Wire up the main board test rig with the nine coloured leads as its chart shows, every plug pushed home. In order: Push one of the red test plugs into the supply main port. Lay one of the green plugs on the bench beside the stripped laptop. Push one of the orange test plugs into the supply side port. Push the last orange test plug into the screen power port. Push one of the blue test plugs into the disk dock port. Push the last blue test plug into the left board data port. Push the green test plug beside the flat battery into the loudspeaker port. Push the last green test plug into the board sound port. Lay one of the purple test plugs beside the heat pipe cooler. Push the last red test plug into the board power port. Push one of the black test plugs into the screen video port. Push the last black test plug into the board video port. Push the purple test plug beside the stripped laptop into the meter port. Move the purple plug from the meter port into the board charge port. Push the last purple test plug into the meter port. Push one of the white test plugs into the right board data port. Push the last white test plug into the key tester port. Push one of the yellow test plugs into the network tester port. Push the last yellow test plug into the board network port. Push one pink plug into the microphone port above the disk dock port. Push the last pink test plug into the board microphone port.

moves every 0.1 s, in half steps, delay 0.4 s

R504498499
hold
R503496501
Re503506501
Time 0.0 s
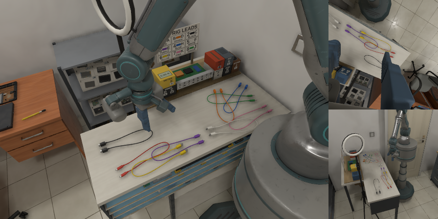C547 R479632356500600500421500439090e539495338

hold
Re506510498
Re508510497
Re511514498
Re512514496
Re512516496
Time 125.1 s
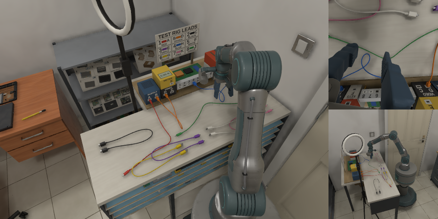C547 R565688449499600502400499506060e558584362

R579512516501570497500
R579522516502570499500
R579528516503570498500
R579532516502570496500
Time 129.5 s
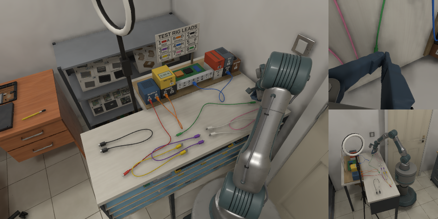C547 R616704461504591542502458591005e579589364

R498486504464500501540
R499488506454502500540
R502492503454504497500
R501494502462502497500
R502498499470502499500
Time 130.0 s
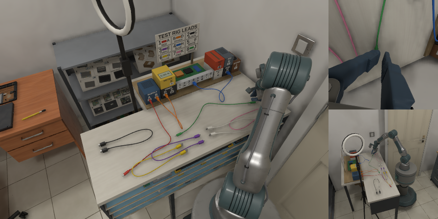C547 R616703461503594535502465594032e579591368

R501498497484500499500
R498498497494500499500
hold
hold
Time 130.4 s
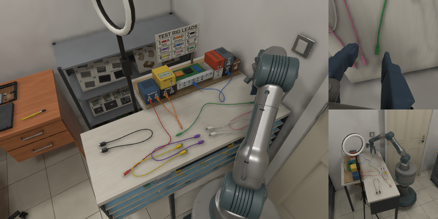C547 R616702462505600505503495600060e580600379

hold
hold
R470490484501500502500
R438482470
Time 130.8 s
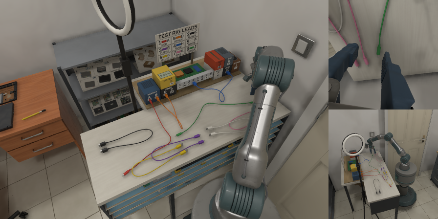C547 R616702462505600500504500600060e580601380

R412472456502500503500
R404470452501500504500
R408472454499500506500
R417476460499500506500
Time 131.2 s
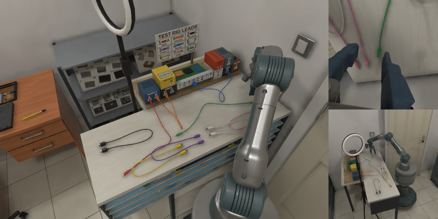C547 R610701459504600500504500600060e577597377

R433482466
R449486475499500503500
R473490485
hold
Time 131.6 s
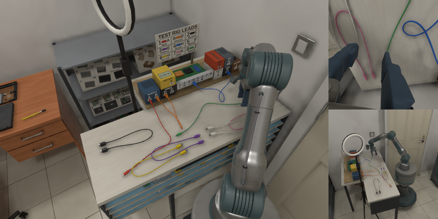C547 R591696450502600501504499600060e568588367

hold
R499498498
B500499500
B500491500
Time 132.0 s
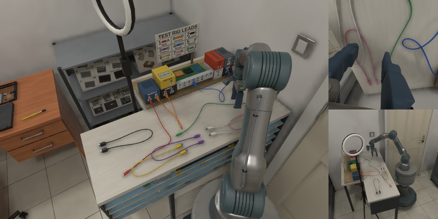C547 R584694447501600500504500600060e565585364

B500476500
R504498499 B500460500
B500450500
B500448500
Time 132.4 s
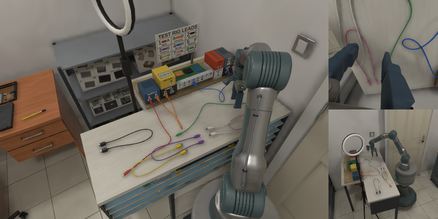C547 R585694447501600500504500600060e566586364

B500453500
B499464500
B499479500
hold
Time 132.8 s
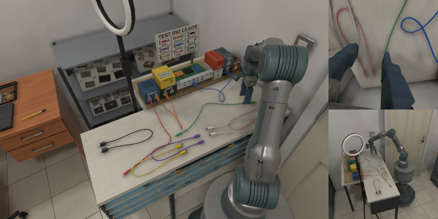C547 R603694456500600500504500600060e584586373

hold
hold
hold
hold
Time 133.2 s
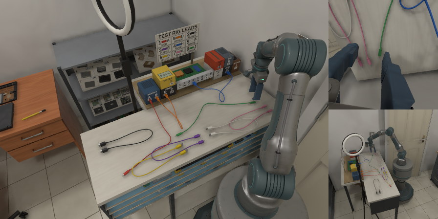C547 R612694460500600500504500600060e593585377

hold
R495496496500496500500
R478496486500478500500
R457494473500456500500
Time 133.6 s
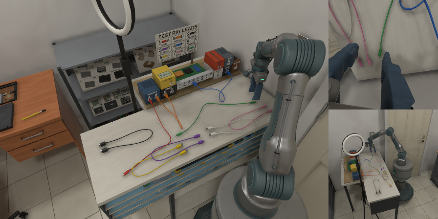C547 R612694460500600500504500600060e593586377

R442492465502440499500
R435492462499432498500
R434494460499430498500
R434494460500430500500
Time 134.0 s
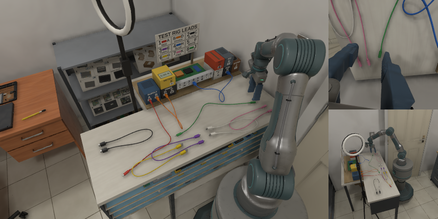C547 R607694458500600500487500599060e591584374

R433492459500430500500
R431492460500430500500
R432492462498430501500
R434492460498430501500
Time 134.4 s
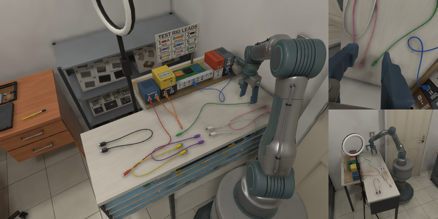C547 R593693450502600501440500580060e585580367

R434492460498430501500
R432494462500430500500
R432496462501430502500
R432498462499430503500
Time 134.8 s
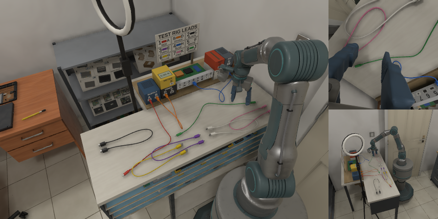C547 R579692442501600502408501540060e580577359

R434500460498430501500
R434504460500428500500
R432506462501428502500
R434510460499430503500
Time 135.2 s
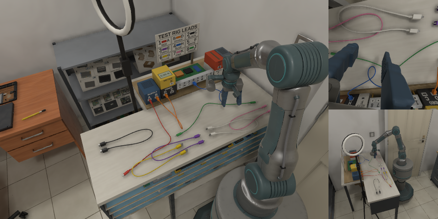C547 R565691434500600503401501488060e577575353

R434512460498430501500
R434514460498430501500
R432514462499430503500
R434514460499430503500
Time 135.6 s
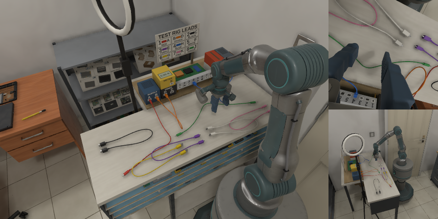C547 R551693426499600503420501440060e574574349

R434514460499430503500
R434514460498430501500
R435514462498430501500
R435514462498430501500
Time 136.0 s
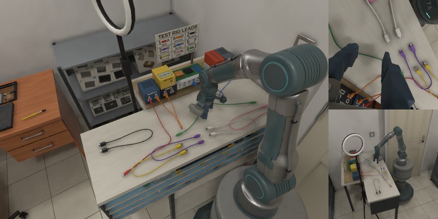C547 R536696418497600502461501408060e571574347

R438512463498434504500
R443512466498438504500
R453510474498450501500
R465506481498462501500
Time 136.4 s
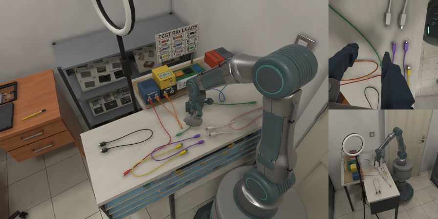C547 R522700409497600500513501401060e566575348

R482502488499480503500
R495500493
hold
hold
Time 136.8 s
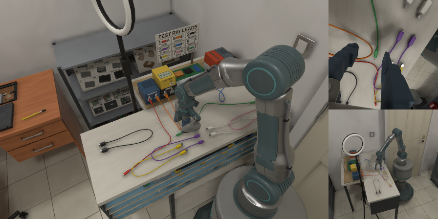C547 R512702404497600498549500413060e561576349

R502496499500500500500
R502496499
R499500503487502492460
R498504508465504478460
R495512513452506470460
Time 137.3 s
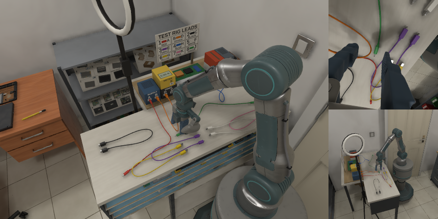C547 R511702403496600498551500414060e561576349

R492520513451506468500
R495524511462506477469
R495528511480502489500
R499526506
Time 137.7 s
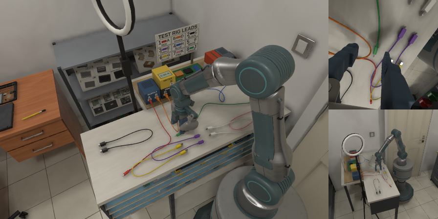C547 R510703404506598482549481415053e552582361

R502524496
R504520492
R504520492
R504516492
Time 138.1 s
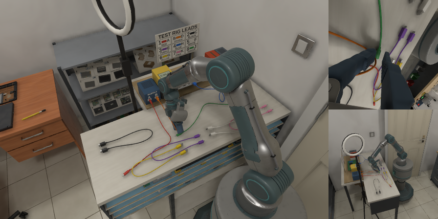C547 R509709407518590461543457421020e543591374

R504512492
R506514491
hold
hold
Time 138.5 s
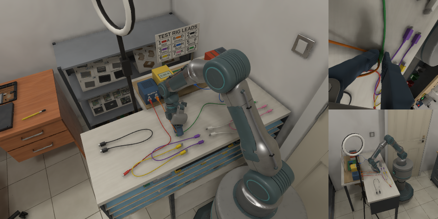C547 R509713406518590461543457420012e542592374

R506514491496500498496
hold
hold
hold
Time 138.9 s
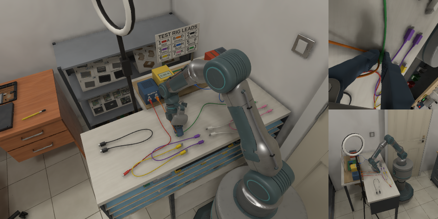C547 R509713406517591462543459420012e543592374

R508508494
R518502498
R531496503
R542492512
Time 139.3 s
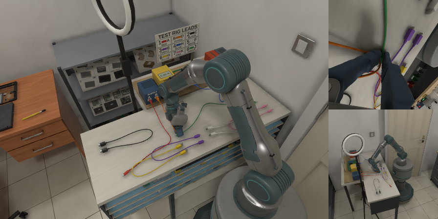C547 R509713406518591462543458420008e542592374

R542484515
R532474512
R520464508
R509458503502500499500
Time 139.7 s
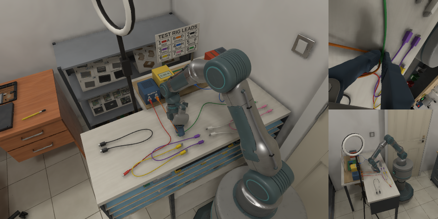C547 R513713407518590461543457420009e545591375

R503464501
R501478497
hold
hold
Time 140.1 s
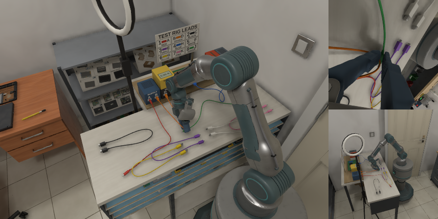C547 R518707410518590461543457420008e549589373

hold
R502498499
R503498501
R506500501
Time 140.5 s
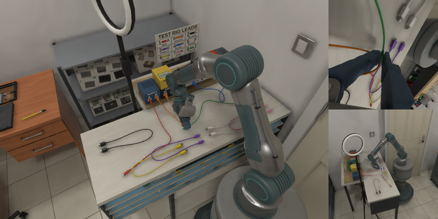C547 R518704410518590461543457420008e550588372

hold
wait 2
R509502516500504500500
R517506532500508500500
R525510536500516500500
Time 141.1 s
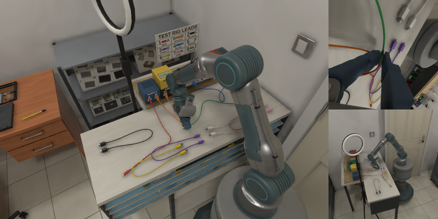C547 R519704410518590461543457420008e550588372

R529514528501526502500
R532520522503532501500
R530524516503530501500
R520528508503520501500
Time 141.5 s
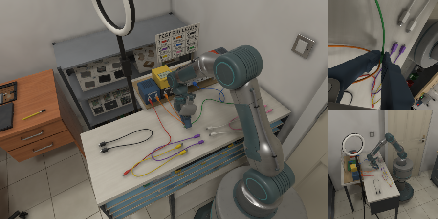C547 R521705415517590460539457419008e551590376

R509528503
R502518499500502500500
R499506498
hold
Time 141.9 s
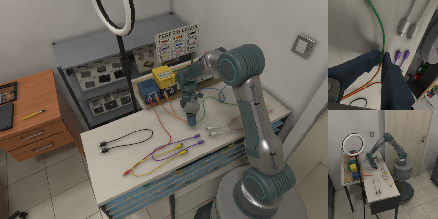C547 R526709419509591459523458412008e554591379

hold
R501504497502500499511
hold
R501504497500500500500
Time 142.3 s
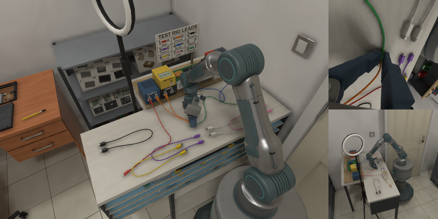C547 R527713420507591458519458411006e554592381

hold
R500504500
R499496503
R499486506
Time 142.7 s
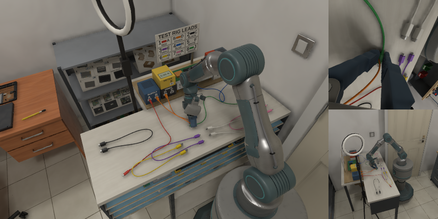C547 R527713419507591459519459411013e554592381

R500474510
R499464513
R499454516
R497450517503500501500
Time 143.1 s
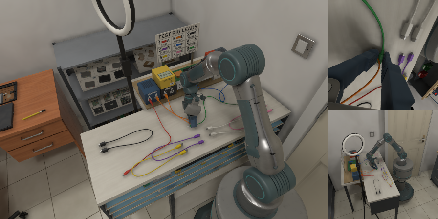C547 R527712420507591459519459411016e555592381

R501454502521500505500
R504462485542500512500
R509476467555500516500
R508490463555500516500
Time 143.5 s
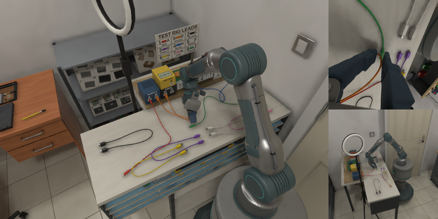C547 R527705423507591459519459411017e556590379

R505498475534500511500
R500498490513500505500
hold
hold
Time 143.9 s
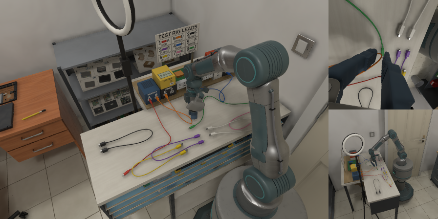C547 R528699420498599488521489403017e565577356

hold
hold
R502498496
hold
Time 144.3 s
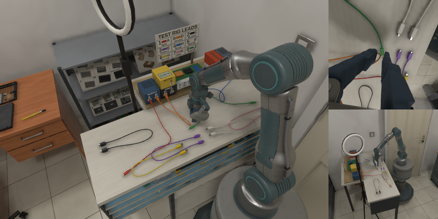C547 R528699418494600499521500402017e567576352

hold
hold
R521496510500522500540
R544494521500546500540
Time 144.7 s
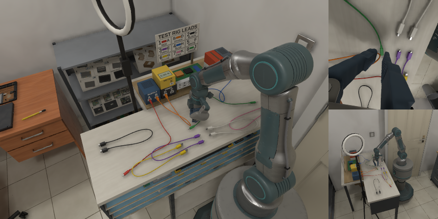C547 R528699417494600499521500402017e567575352

R560492527500562500540
R565492531502568499540
R567492534502572499522
R567492534502572499500
R569492533502572499500
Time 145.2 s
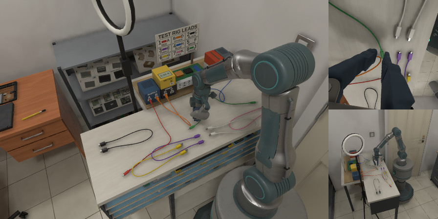C547 R534698421494600500500500400027e570575352

R569492533502572499500
R569492533502572499500
R567492534502572499500
R567492534502572499500
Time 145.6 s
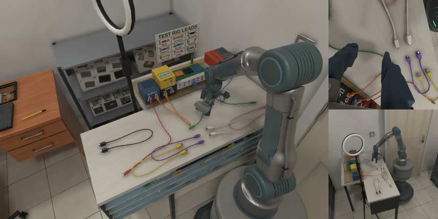C547 R548697428495600503449500414060e573575353

R568496531499572498500
R568498531499572498500
R567502534502572499500
R567504534502572499500
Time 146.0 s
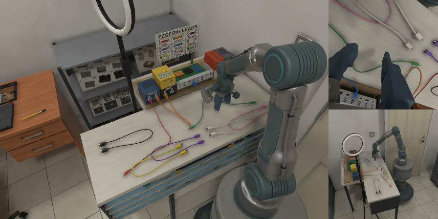C547 R563696436497600505412500452060e577576356

R568506531502574499500
R568508531501574497500
R568508531501572497500
R566508532502572499500
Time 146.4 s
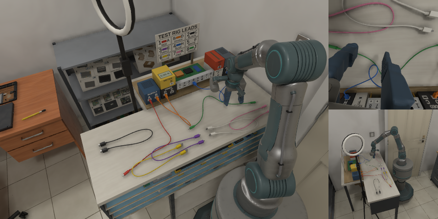C547 R577696443499600505400499504060e580578362

R566508532502572499500
R565508531502572499500
R565508531502570499500
R564508529501568497500
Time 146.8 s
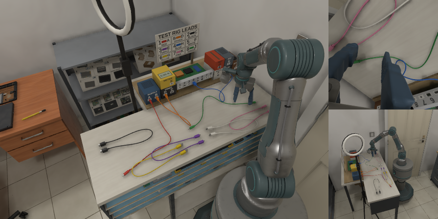C547 R592698451502600504417500555060e585581370

R558506528501562497500
R546506522502552499500
R535502515502538499500
R519500506502520499500
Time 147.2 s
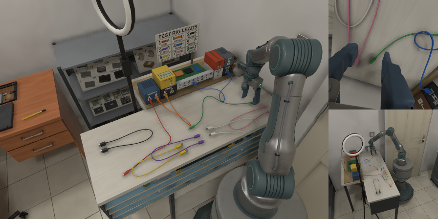C547 R606700458504600502456500590060e590586378

hold
R499496498502502499500
R498496497
hold
